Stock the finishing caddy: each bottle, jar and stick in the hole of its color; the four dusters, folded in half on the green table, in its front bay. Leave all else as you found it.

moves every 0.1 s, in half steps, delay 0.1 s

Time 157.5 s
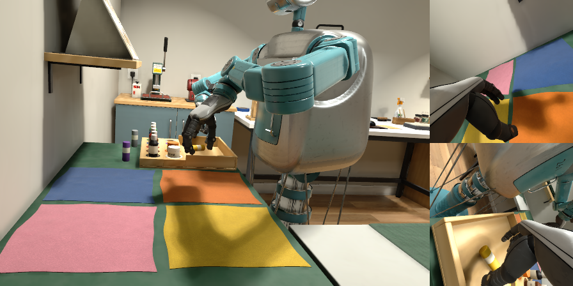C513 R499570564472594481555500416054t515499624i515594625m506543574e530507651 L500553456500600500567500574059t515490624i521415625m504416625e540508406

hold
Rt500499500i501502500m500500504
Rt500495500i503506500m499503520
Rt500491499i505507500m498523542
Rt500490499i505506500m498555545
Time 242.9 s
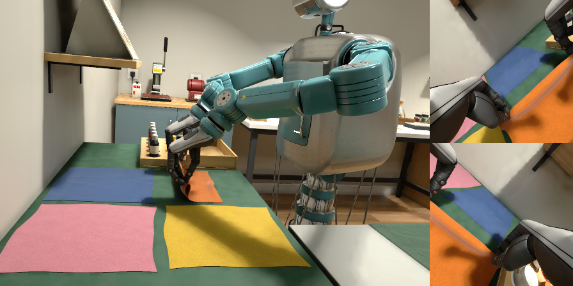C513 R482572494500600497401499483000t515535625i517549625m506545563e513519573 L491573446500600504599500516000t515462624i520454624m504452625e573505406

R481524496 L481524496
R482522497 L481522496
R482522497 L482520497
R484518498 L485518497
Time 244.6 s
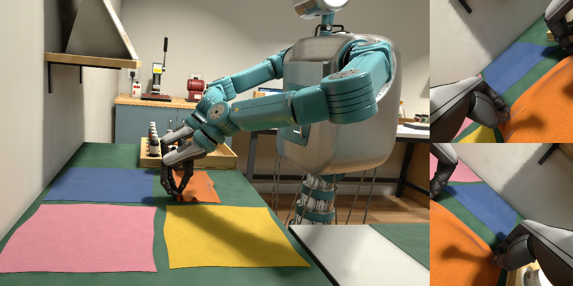C513 R480580493500600497401499483000t515535625i517549625m506545563e515523571 L488580445499600504599500516000t514462624i520455624m504452625e570510408

L509502501
hold
R500500500
hold
Ri503482492 Li499511495
Rt502515495i502490496m500500502 Lt502490496i500504498m500499499
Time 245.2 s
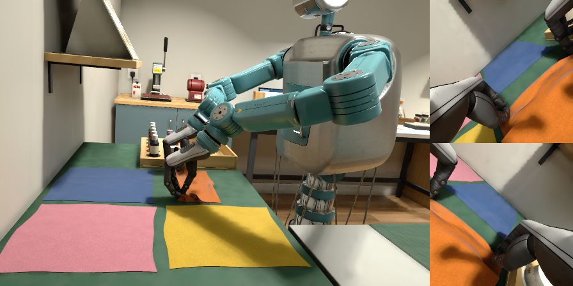C513 R481580493500600497401499483000t515535625i517549625m506545563e515524572 L490580446500600504599500516000t514462624i520455624m504452625e572510408

Rt500501498i499506500m500498507 Lt501502499i500490502m500489500
Rt500492499i498513500m500499507 Lt501511501i500481502m500483501
Rt500490500i497519501m500500506 Lt501513501i500483501m500487500
Ri498515501m500500503 Lt500510501i500487500m500490501
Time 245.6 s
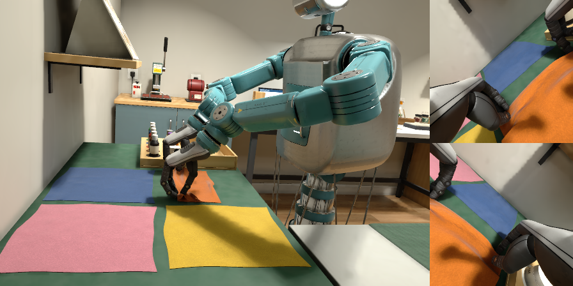C513 R481580493500600497401499483003t515532624i516557625m506543570e515524572 L490580446500600504599500516011t515467624i521442626m504439625e572510408

Rt500496500i499507500m500500502
Rt500499500m500500502
Rm500500502
Rm500500502
hold
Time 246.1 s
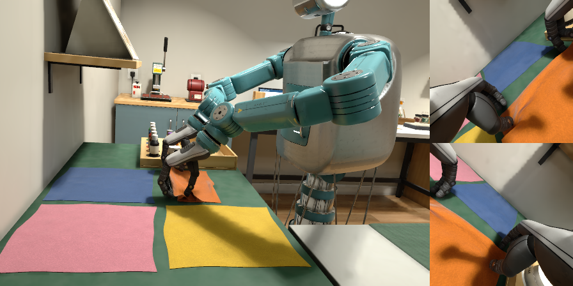C513 R481580493500600497401499483014t515526624i515567625m506543574e515523572 L490580446500600504599500516026t515474624i521433625m504433625e572510408

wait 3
R496494499 L496494502
R492488497 L492488501
R486490495 L486488500
R483494496 L482494497
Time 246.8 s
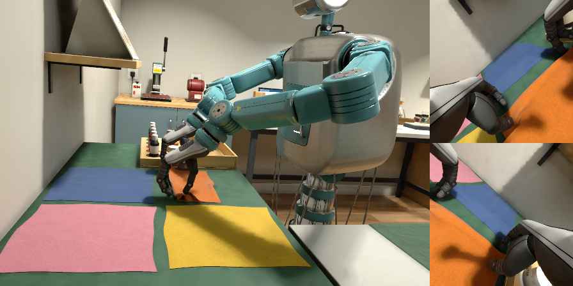C513 R480579493500600497401499483015t515526624i515567625m506543574e515523572 L488579446499600504599500516026t515474624i521433625m504433625e571509408

R482498497 L482500497
R485500497 L485502497e488494506
L491500499
R498500499
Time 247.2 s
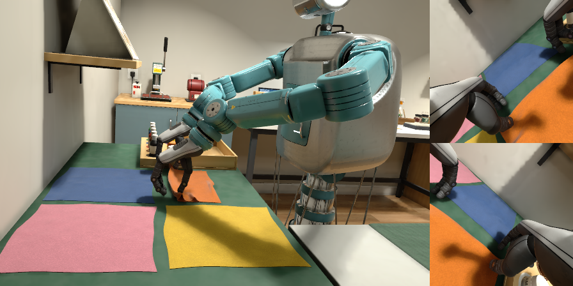C513 R477578492500600497401499483015t515526624i515567625m506543574e515522570 L485579445500600504599500516026t515474624i521433625m504433625e569509409

hold
hold
R500504500 L504504501
R500508500 L509508501
R503510500 L510510503
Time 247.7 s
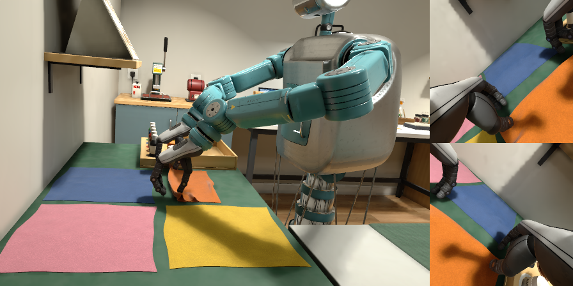C513 R477579492500600497401499483015t515526624i515567625m506543574e515522570 L485579445500600504599500516026t515474624i521433625m504433625e569508409

R503510500 L512510504
R503510500 L510508503
R502508501 L509506501
hold
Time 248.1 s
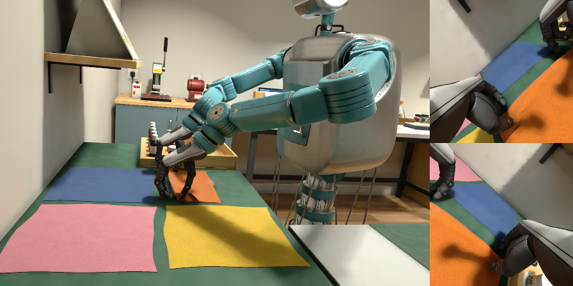C513 R477581492500600497401499483015t515526624i515567625m506543574e516523570 L488581446499600504599500516026t515474624i521433625m504433625e570510409

L503502500
R500500500
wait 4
R500502500 L500502500
L500504500
R500502500 L500504500
L500506500
Lt500499501
R500504500 L500504500
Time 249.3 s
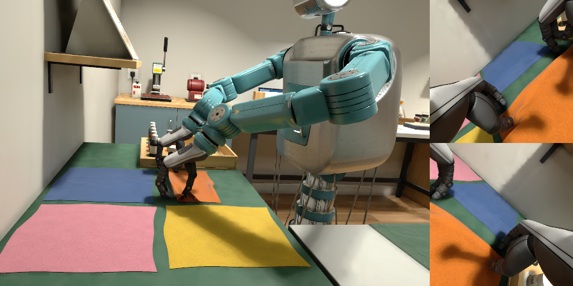C513 R477581492500600497401499483014t515526624i515567625m506543574e516523570 L488581446499600504599500516026t515474624i521433625m504433625e570510409

hold
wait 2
Rt500505500i500496500 L500504500t500493500i500505500m500505500
hold
Ri500496500 Lt500492499i500505500m500506500
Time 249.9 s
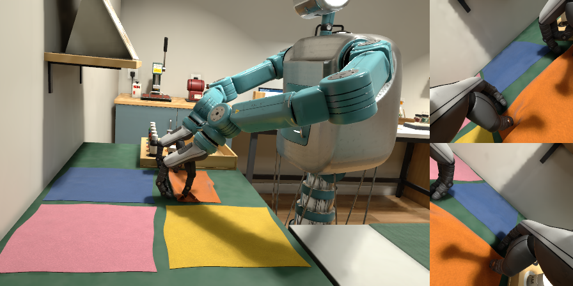C513 R478581492500600497401499483012t515527624i515566625m506543574e516523570 L488581446500600504599500516022t515472625i521435626m504435626e570510409

R497502500t500505500i500496500 Lt500491499i500505500m500506500
Rt500505500i500496500 L498504499i500505500m500506500
Rt500505500i500495500 Lt500493500i500506500m500506500
Rt500506500i501495500 Lt501493500i500506500m500506500
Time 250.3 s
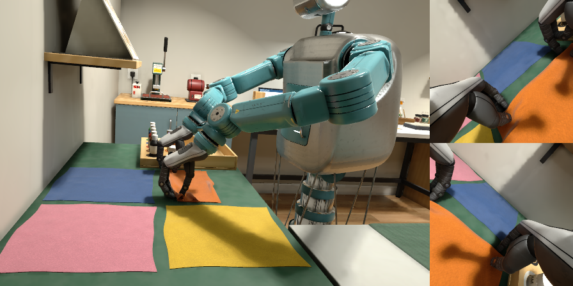C513 R478581492500600497401499483006t515532625i515561625m506543574e516523570 L488581446500600504599500516008t515465625i521442626m504443626e570510409

Rt500506499i501495500 Lt501493500i500506500m500506500
Rt500506499i501495500 Lt501498499i500506500m500506500
Rt500506499i500495500 L498504499i500507499m500507499
Ri500495500 Lt500493498i500504499m500503499
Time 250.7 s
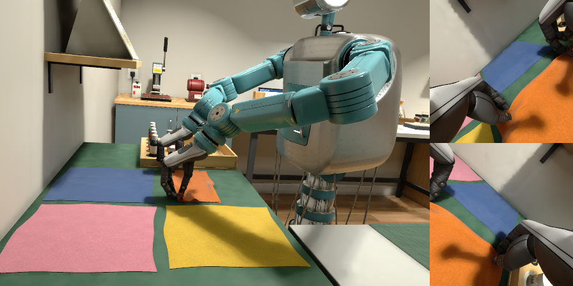C513 R477581492500600497401499483000t515537624i516555626m506544574e516523570 L488581446500600504599500516001t515464626i521447626m504449626e570510409

Rt500504500i501495499 Lt501486496i499506497m501503497
Rt500505500i501494498 Lt501478493i499510495m501505496
R500502500i501494498 Lt502474490i498513494m501506496
R500502500t501509497i502491497m500500499
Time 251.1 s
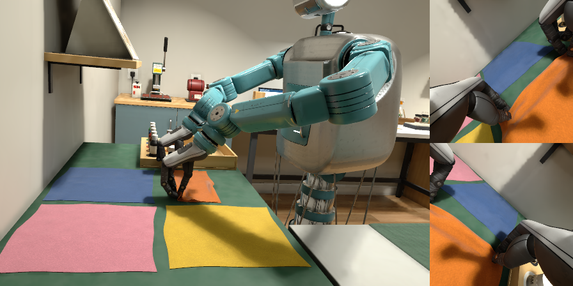C513 R477581492500600497401499483000t515538625i517553626m506544574e516523570 L488581446499600504599500516000t516462625i521449626m504451625e570510409

Rt502516494i503483494m500500497
Rt502522490i504477490 Li501514494
R500500500t502522491m500500497
Rm500500497
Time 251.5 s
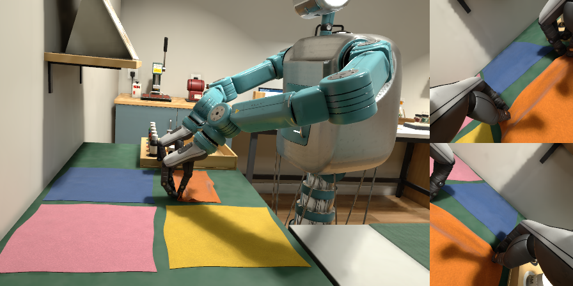C513 R477581492500600497401499483000t515538625i518551626m506544571e516523570 L488581446499600504599500516000t515461625i520448626m505451624e570510409

R500502500m500500497
Rm500500497
Rm500500497
Rm500500497
Rm500500497
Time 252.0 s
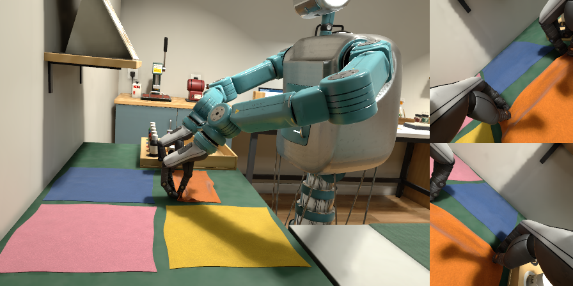C513 R477581492500600497401499483000t515538625i517552626m507544567e516523570 L488581446499600504599500516000t516461625i521447626m505451625e570510409

Rm500500497
Rm500501498
hold
R500498500m500501499 L500500500
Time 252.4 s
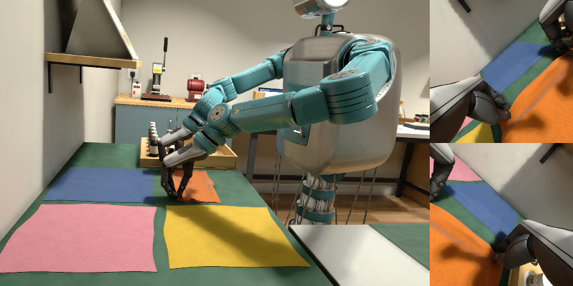C513 R477581492500600497401499483000t515538625i517552626m507544563e516523570 L488581446499600504599500516000t516461625i521447626m505451625e570510409

R502490501500498500500 L502492501500498500500
R503482502500496500500 L503484500500496500500
R506478502 L503478500
R507476500500498497500 L504476501498496499500
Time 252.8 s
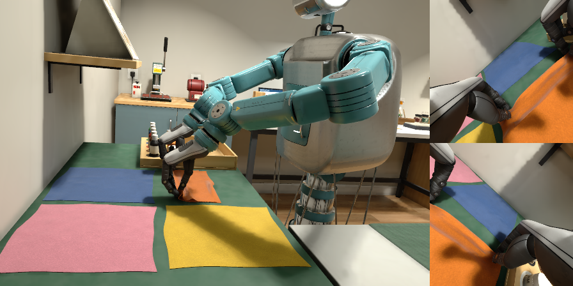C513 R478579493500600497402499482000t515538625i517552626m507545563e515523571 L489579446500600504598500518000t516461625i521447626m505451624e571509408

R509474501500498497500 L506472502
R515470503 L513468502
R523464506500498500500 L521462505
R525458506 L525458506
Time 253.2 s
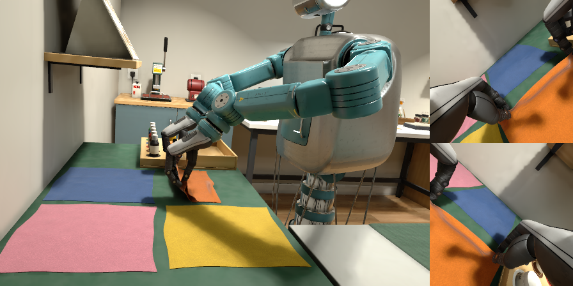C513 R481573493501600496402500480000t515538625i517552626m507545563e514521573 L491573446500600503598499520000t516461625i521447626m505451624e572507407

R525456506 L527458507
R525458506 L528458505500498500500
R527458507e491480506 L527458507
R530458506e489480505 L527458507500500500500
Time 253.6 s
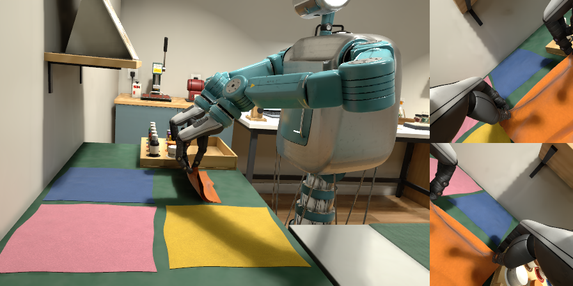C513 R486564494501600496402500480000t515538625i517552626m507545563e512519575 L497563448499600503598500520000t516461625i521447626m505451624e576503404

R530458506 L530458506
R531458508 L531458508
R533456509 L531458508e517474490
R534456507 L533458509
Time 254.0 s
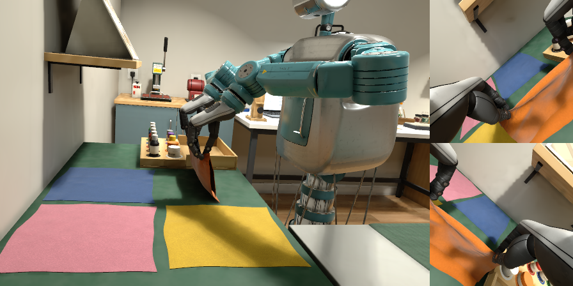C513 R493554496501600496402500480000t515538625i517552626m507545563e511515576 L503554449499600503598500520000t516461625i521447626m505451624e580500401

R533458506 L534458507
R533460506e493478495 L533460506
R530460506e490464497 L530462506
R524468507e490462497 L524468507
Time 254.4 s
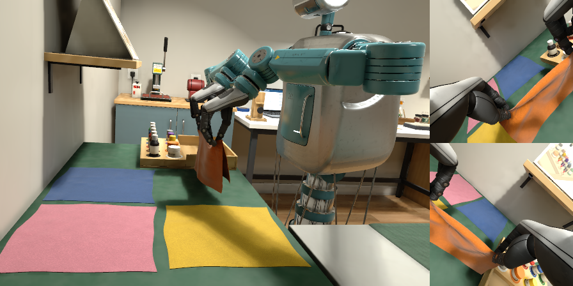C513 R500545498501600496402500480000t515538625i517552626m507545563e510512575 L510545451499600503598500520000t516461625i521447626m505451624e584495399

R517478504e491470499 L517478504
R510488503e496480499 L509488501
hold
hold
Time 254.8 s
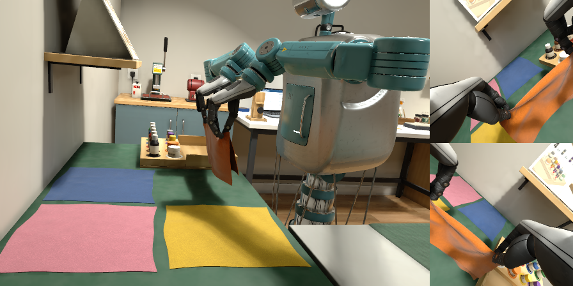C513 R503541498501600497402500480000t515538625i517552626m507545563e508505575 L513541451499600503598500520000t516461625i521447626m505451624e586493399

hold
hold
hold
hold
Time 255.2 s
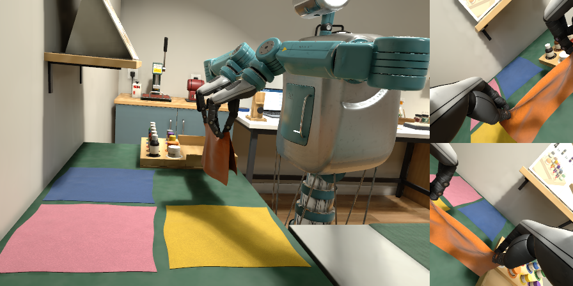C513 R503541498501600497402500480000t515538625i517552626m507545563e508505575 L513541452499600503598500520000t516461625i521447626m505451624e586493399

hold
hold
hold
hold
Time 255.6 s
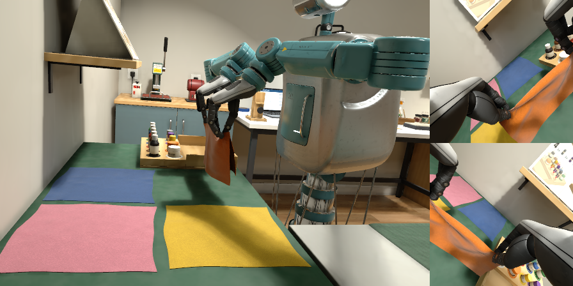C513 R503541498501600497402500480000t515538625i517552626m507545563e508505575 L513541452499600503598500520000t516461625i521447626m505451624e586493399

hold
hold
hold
hold
